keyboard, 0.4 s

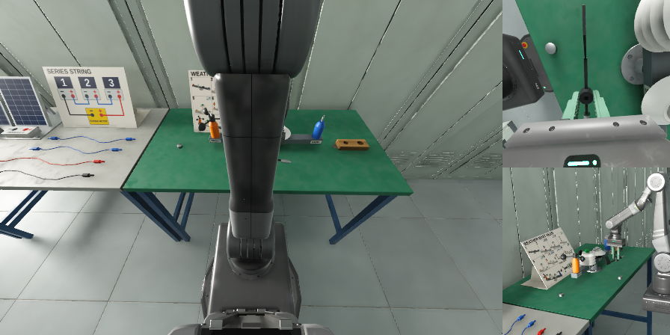R 76 489 476, -1 100 0, 18 0 98, 25. Base. Head 0 50. Camera 588, 0 77 64, 100 0 0

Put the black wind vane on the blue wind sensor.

> d58 r69 w22 e23 x25
